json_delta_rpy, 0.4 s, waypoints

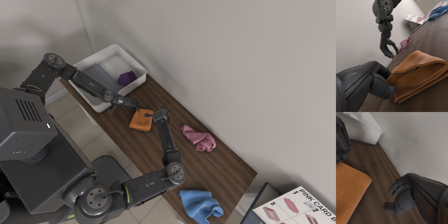R 575 -33 862, 0 0 -100, 90 44 0, 22, tips 13 21 104, 18 56 105, 3 57 105, -10 58 102, -23 60 92. L 496 112 836, 29 -28 -91, -65 65 -41, 5, tips 13 -34 103, 18 -51 105, 4 -51 106, -11 -46 102, -24 -47 92. Base. Camera 188 -304 1828, 40 24 -89, 70 -70 13

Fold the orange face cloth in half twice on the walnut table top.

{"right": {"position": {"x": -0.1, "y": 0.2, "z": 0.1}, "thumb": {"thumb_x": 0.0, "thumb_y": -0.4, "thumb_z": 0.0}, "index": {"index_x": 0.0, "index_y": 0.2, "index_z": 0.0}, "middle": {"middle_x": 0.0, "middle_y": -0.2, "middle_z": -0.1}, "ring": {"ring_x": 0.0, "ring_y": 0.3, "ring_z": 0.0}, "little": {"little_x": 0.1, "little_y": 0.4, "little_z": 0.0}}, "left": {"position": {"x": -4.5, "y": 4.3, "z": -0.1}, "rotation": {"roll": 0.0, "pitch": 0.0, "yaw": 0.4}, "grip": 0.22, "thumb": {"thumb_x": 0.0, "thumb_y": 10.2, "thumb_z": 2.1}, "index": {"index_x": -0.3, "index_y": -3.6, "index_z": 0.0}, "middle": {"middle_x": 0.0, "middle_y": -4.2, "middle_z": -0.2}, "ring": {"ring_x": 0.0, "ring_y": -9.8, "ring_z": 0.0}, "little": {"little_x": 0.0, "little_y": -8.8, "little_z": 0.0}}, "base": {"forward": 0.0, "left": -0.1, "turn_left": 0.0}}
